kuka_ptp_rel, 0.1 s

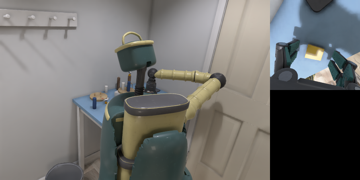R joints 137 67 47 121 104 82 74, 601 -366 32, 2 0 -100, -46 -89 -1, 91. Torso joints 399. Base. Camera -700 356 736, 84 -37 -39, -37 -92 9

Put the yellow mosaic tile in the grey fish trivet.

PTP_REL {A1 -0.13, A2 0.11, A3 0.02, A4 0.18, A5 -0.15, A6 -0.06, A7 0.13}
